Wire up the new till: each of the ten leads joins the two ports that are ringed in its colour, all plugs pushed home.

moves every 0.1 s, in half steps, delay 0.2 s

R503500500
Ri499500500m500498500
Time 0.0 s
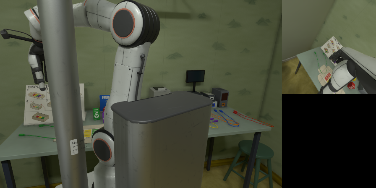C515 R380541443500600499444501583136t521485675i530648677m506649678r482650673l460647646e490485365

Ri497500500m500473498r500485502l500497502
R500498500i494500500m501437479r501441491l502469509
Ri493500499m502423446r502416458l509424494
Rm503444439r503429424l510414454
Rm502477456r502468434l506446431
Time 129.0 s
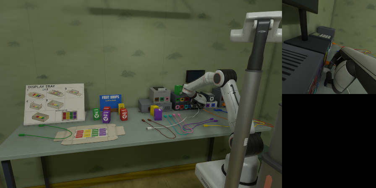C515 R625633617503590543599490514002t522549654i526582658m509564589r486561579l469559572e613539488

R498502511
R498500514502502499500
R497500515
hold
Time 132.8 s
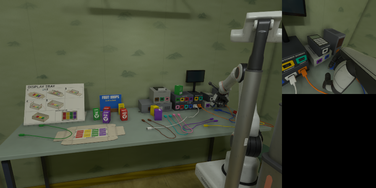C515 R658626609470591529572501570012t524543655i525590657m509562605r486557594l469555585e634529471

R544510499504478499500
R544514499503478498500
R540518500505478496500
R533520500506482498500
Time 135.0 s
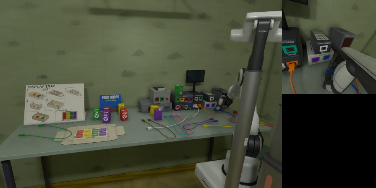C515 R669637616466591524549496587012t524543655i525590657m509562605r486557594l469555585e644537483

hold
hold
Rt500504500i500497500
Rt500506500i500494500
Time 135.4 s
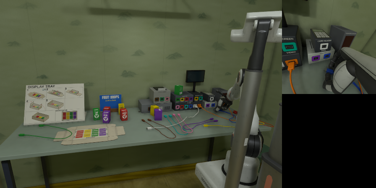C515 R668639617466591524549495587012t524543655i525590657m509562605r486557594l469555585e644538484

hold
Ri501494500
R499498498t500502500i501494500
Rt500502500i501494500
Rt500499500i500499499
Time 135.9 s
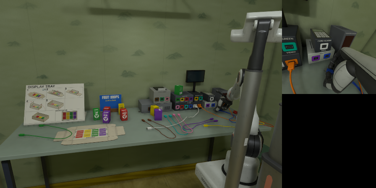C515 R668639617466591524549495587004t524548655i525585657m509562605r486557594l469555585e644538484

Rt500500499i500498498m500500499r500500499l501500499
Rt500503498i500496497m500500496r500500496l501501497
Rt501506497i501494497m500499495l501501496
Ri501495498m500500495r500500496l501501496
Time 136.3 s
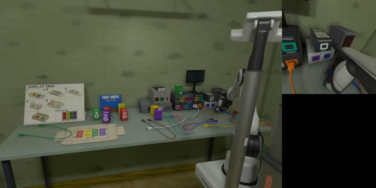C515 R668639617466591524549495587003t524548655i526581657m509562605r486557594l470555584e644538484

Rt501506498i501495498m500500495r500500496l501501496
Rm500500496r500500496
Rm500500496r500501496l500501497
Ri501494498m500500496r500501496l500501497
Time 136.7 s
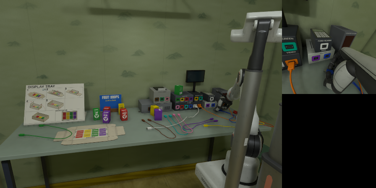C515 R668639617466591524549495587001t525549654i526580656m509562599r486557589l470557579e644538484

R496498495m500500496r499501496l500501497
R491496492m500500496r499501496l500501497
R483498488m500501496r499501497l500501497
R476498485
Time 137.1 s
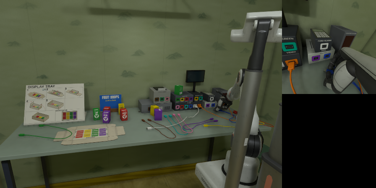C515 R668639616466591524549495587001t525549654i526580657m509562594r486558584l470558575e644538484

R471498482t501506497m500502498r500502498
R470498480
R471498482
R474498482
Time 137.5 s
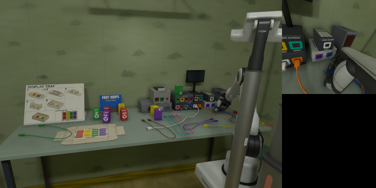C515 R664639614466591525550495587001t525549655i526580657m510563590r486559581l469559573e642536481

R480498487
R487498490
hold
hold
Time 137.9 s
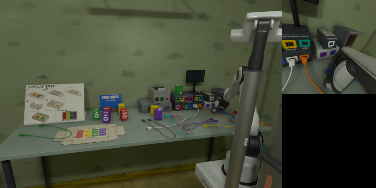C515 R658639610466591525550495587002t525549654i526580657m509564589r486560580l469559572e639534478

R500502497
R499504498
hold
hold
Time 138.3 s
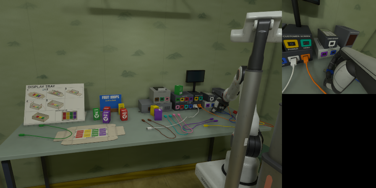C515 R658639610466591525550495587002t525549654i526580657m509564589r486560580l469559572e639533477

R500506497500498500500t500504499i500496498
R503510498501498502500t500501499i500498499
Rt500499500i500501500
R502508496t500499500
R507506492t500498500i500502500
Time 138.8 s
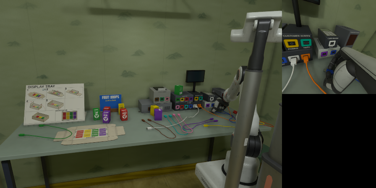C515 R658640610465590525549495587002t525549654i526580656m510564589r486560580l469559572e639534478

R513502490t500498500i500502500
R517502489t499494501i499507500m500499502r500499502l500499502
R517504489t498494501i499508500m500499508r500496504l500499504
R511506492t497494502i499505500r500498508l500498504
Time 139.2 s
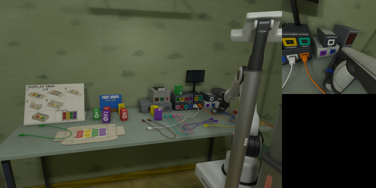C515 R659641609465590525549495587005t526547654i526583657m509564589r486560580l469559572e640534478

Rt497495502m499500509r500499506l501498508
R500506497t497495502i500499500m499499508r500500504l501498506
Rt496495502m500500503r500500503l500500504
Rm500500503r500500503l500500503
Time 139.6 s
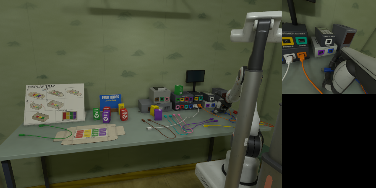C515 R662641608465590525549495587011t526544653i525589657m509563598r486557587l469557578e641534477

Rt495495503m500500503r500500503
Rt495493503i500502500m500500503r500500503
R505502496m500500502r500500503l501499501
R511500494t494492503m500500501
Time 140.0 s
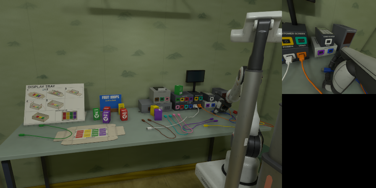C515 R662641608465590525549495587012t526543654i525589657m509562604r486557591l469556584e641534477

R509502496
R503506498
R502510499t496497501
R500512497t496498501
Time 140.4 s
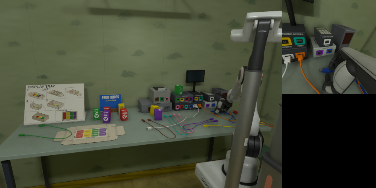C515 R663640608465590525549496587017t524538655i525591657m509562605r486557594l470555585e641534477

hold
Rt496499502
R500510500
hold
Rt498502501i500497499
Rt499505501i500495500
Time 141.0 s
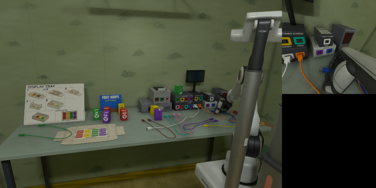C515 R663640607465590524549496587017t524538654i525591657m509562605r486557594l470555585e641534477

Rt499506500i500495500
Rt499505500i500495500
Ri501495500
Rt499502501i501495500
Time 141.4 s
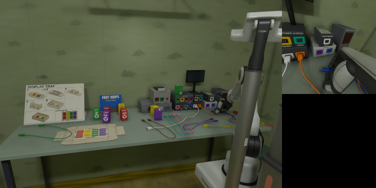C515 R664641607465590524549496587011t526542654i525587657m509562605r486557594l470555585e641534477

Rt499502501i501495500
Rt498503501i500495500
Rt498504501i500495500
Rt498504501i500494500
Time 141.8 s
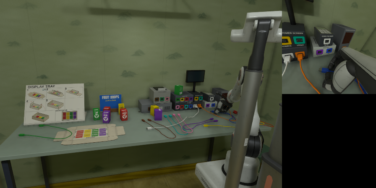C515 R664641607465590524549496587005t526545654i526581657m509562605r486557594l470555585e642534477

Rt499504499i501495497
Rt500513494i503487491m500500496r500500496l500501497
Rt502523489i505479485l501501496
Rt502525488i505478485m500500495r500500496
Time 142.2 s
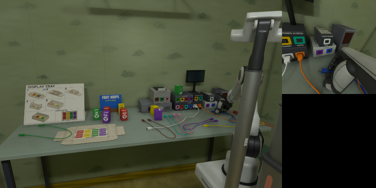C515 R664641607465590525549495587002t526546654i526578657m509562605r486557594l470555584e642534477

Rt502525489i505477485m500500495r500500496l501501496
R500504500i505476485r500500496
Rm500500496r500501496l501501497
Rm500500496r500501496l500501497
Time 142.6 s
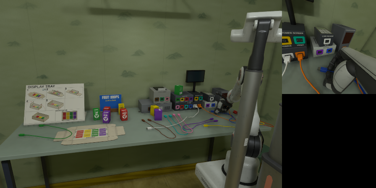C515 R664641607465590525549495587000t526549653i526577656m509562598r486557588l470557579e642534477

hold
Rt503525487i505476483m500500496r499501496l500501497
Rm500500496l500501497
hold
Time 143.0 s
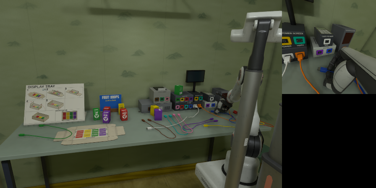C515 R664641608465590525549495587000t525549654i526577657m509562594r486558584l470558576e642534477

Rt503524488i505477485m500501497r500502498l500501498
Rt502521490i504480487m500501499r500501499
R497500500499500498500t501515494i502488492m500500502r500500502l501499502
R497498500t500502499i500503498m500499506r500498509l501499505
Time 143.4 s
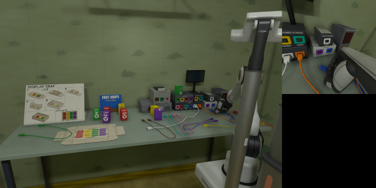C515 R664641607465590525549495587000t525553652i527572655m509563589r486559580l469559573e642534478

Rt499493502i498514501m499499513r500498507l502496508
R497498500t498491502i496516501m499501511l501497509
R494498499500494500500t499490502m500500509r500500503
R489500498500488500500t499492502i499504501m500500503r500500503l500500503
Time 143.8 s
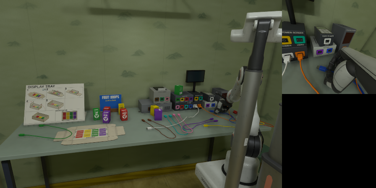C515 R664641608465591524549496587000t525552653i527581655m509562599r486557588l470556579e641534478

R489502498500486500500t499494502m500499502r500500503l500500502
R490502500502486499500t499495502i500499500m500500501r500500503
R492504499r500500503
R496508498501498502500t499496503
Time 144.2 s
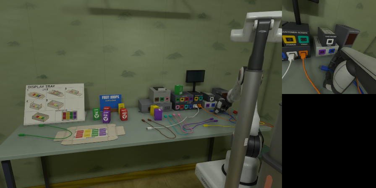C515 R662641608464591521541496591009t524545654i525588657m509562605r486557591l470555584e642534478

hold
Rt499497503
R496508498500500500500t499497503
hold
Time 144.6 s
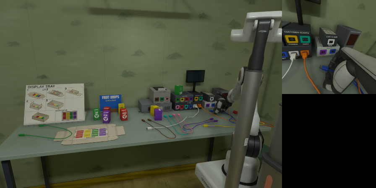C515 R661641608463591521539495592009t525545654i525588657m509562605r486557593l470555585e643535479

Rt499497503
hold
R497506500t499497503
R497502500
R496502501500498500500
R494504505
